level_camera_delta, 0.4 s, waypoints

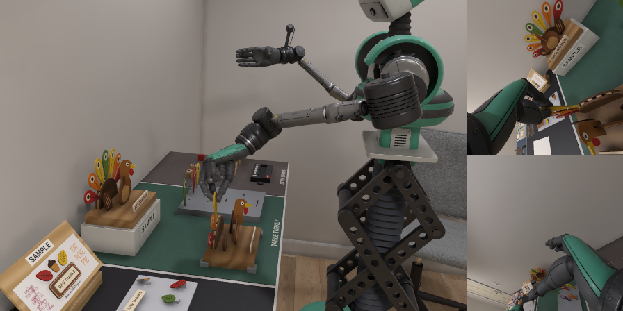R 80 131 1628, -37 1 -93, -93 5 37, 96, tips 15 -12 123, 21 106 124, 4 106 125, -13 107 122, -28 104 102. L -23 422 996, -8 88 -46, 100 9 1, 0, tips 14 -39 125, 24 -50 126, 6 -54 125, -10 -38 58, -22 -42 51. Base. Camera 589, 2 30 95, 100 -5 0

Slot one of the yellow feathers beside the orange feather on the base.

R501500500 L500504502500500500501t505478491i499504498m499507496r500500500l501501500 B500500500
